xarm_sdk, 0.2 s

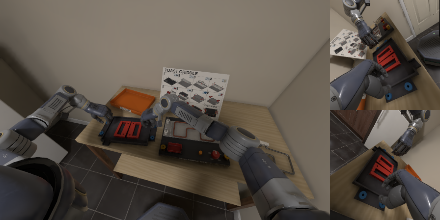R 504 199 69, 7 0 -100, -2 100 0, 21, tips 15 29 124, 21 65 125, 4 65 125, -13 66 121, -28 67 109. L 474 467 71, 7 0 -100, -19 98 -1, 21, tips 15 -29 124, 21 -65 126, 4 -65 126, -12 -66 122, -28 -67 109. Base. Camera 114 20 627, 69 15 -71, 21 -98 0
right.set_servo_cartesian([504.2, 199.1, 68.9, -179.9, 4.1, -178.7])
right.set_gripper_position(190)
right.move_thumb(15.1, 28.6, 124.2)
right.move_index(20.9, 64.9, 125.4)
right.move_middle(3.6, 65.1, 124.9)
right.move_ring(-12.6, 65.8, 121.3)
right.move_little(-27.5, 67.2, 108.9)
left.set_servo_cartesian([474.2, 467.4, 71.2, -179.5, 3.9, -168.7])
left.set_gripper_position(189)
left.move_thumb(15.2, -28.7, 124.4)
left.move_index(21.3, -65.3, 126.0)
left.move_middle(4.4, -64.6, 125.7)
left.move_ring(-12.1, -65.7, 122.0)
left.move_little(-28.0, -66.8, 108.7)
base.move(0.0, 0.0, 0.0)

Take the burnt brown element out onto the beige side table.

right.set_servo_cartesian([504.1, 199.4, 68.8, -179.9, 4.1, -178.7])
right.set_gripper_position(197)
right.move_thumb(15.1, 27.6, 125.2)
right.move_index(20.9, 66.9, 126.4)
right.move_middle(3.6, 64.1, 124.9)
right.move_ring(-12.5, 65.8, 121.3)
right.move_little(-27.5, 67.4, 108.9)
left.set_servo_cartesian([474.3, 467.1, 70.7, -179.4, 3.9, -168.7])
left.set_gripper_position(191)
left.move_thumb(15.2, -28.5, 124.4)
left.move_index(21.4, -65.7, 125.9)
left.move_middle(4.5, -65.5, 125.7)
left.move_ring(-12.1, -65.8, 121.9)
left.move_little(-28.0, -66.8, 108.6)
base.move(-0.1, -0.1, 0.0)
